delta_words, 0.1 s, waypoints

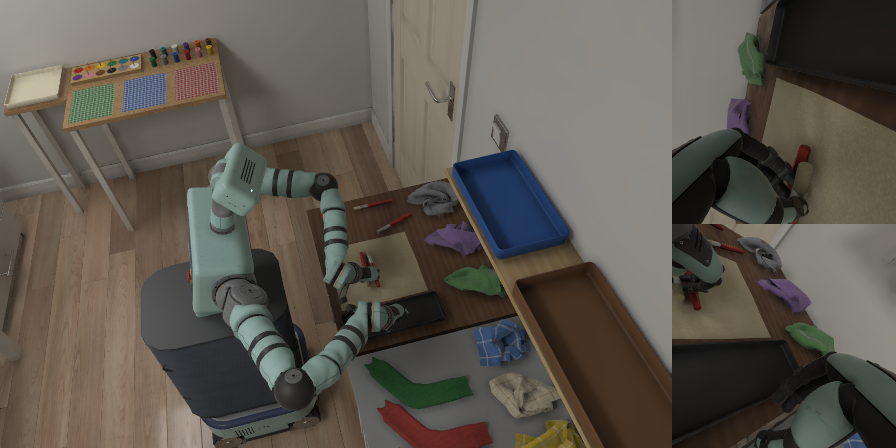R 39 1409 795, 0 100 0, 76 0 65, 28, tips 12 19 105, 18 60 106, 4 60 105. L -29 1473 1005, -8 87 49, -99 0 -15, 8, tips 13 -27 104, 18 -49 105, 4 -47 105. Base. Camera 2262, -7 76 64, 100 9 0

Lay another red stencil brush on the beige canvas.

R left 1 away 1 tipaway 0t500500500i500500500m500500500 L away 2 close 8t501492498i499506498m500504498 B500500499
